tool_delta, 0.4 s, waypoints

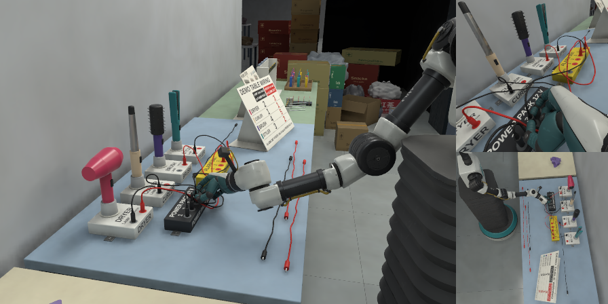R -101 526 1042, -77 63 -12, -14 1 99, 1, tips 17 34 106, 19 56 109, 7 44 65, -10 40 58, -21 40 53. Base. Camera 1379, 0 34 94, 100 0 0

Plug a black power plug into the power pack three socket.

R495498503500499500499t502514491i504483489m500500498r500502498l500501499 B500500500
